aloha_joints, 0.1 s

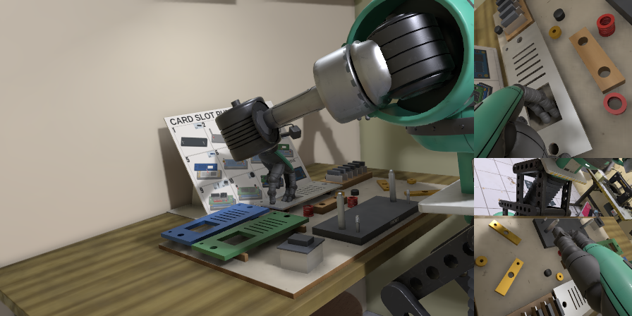R joints 96 56 -86 59 120 -115 -119, 475 -388 1004, -1 0 -100, -65 76 1, 30, tips 56 104 74, 27 143 97, 5 153 102, -18 142 101, -40 123 85. L joints 75 16 -79 72 80 -70 -32, 518 -24 843, -3 27 -96, -11 96 27, 49, tips 15 -15 124, 24 -79 125, 6 -79 125, -10 -40 66, -21 -39 59. Torso joints 260. Base. Camera -255 831 1178, 72 -67 -18, -69 -72 -9
[1.304, 0.279, -1.372, 1.249, 1.397, -1.219, -0.551, 0.51, 0.015, -0.015, 0.124, 0.024, -0.079, 0.125, 0.006, -0.079, 0.125, -0.010, -0.040, 0.066, -0.021, -0.039, 0.059, 1.675, 0.978, -1.502, 1.037, 2.088, -2.005, -2.081, 0.31, 0.056, 0.104, 0.074, 0.027, 0.143, 0.097, 0.005, 0.153, 0.102, -0.018, 0.142, 0.101, -0.040, 0.123, 0.085, 0.260, 0.000, 0.000, 0.000]

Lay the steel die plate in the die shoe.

[1.287, 0.337, -1.370, 1.306, 1.421, -1.159, -0.556, 0.60, 0.015, -0.010, 0.124, 0.024, -0.083, 0.125, 0.006, -0.084, 0.125, -0.010, -0.040, 0.066, -0.021, -0.039, 0.059, 1.676, 0.978, -1.502, 1.037, 2.088, -2.005, -2.081, 0.31, 0.056, 0.104, 0.074, 0.027, 0.143, 0.096, 0.004, 0.153, 0.102, -0.017, 0.145, 0.098, -0.039, 0.123, 0.085, 0.260, 0.000, 0.000, 0.000]
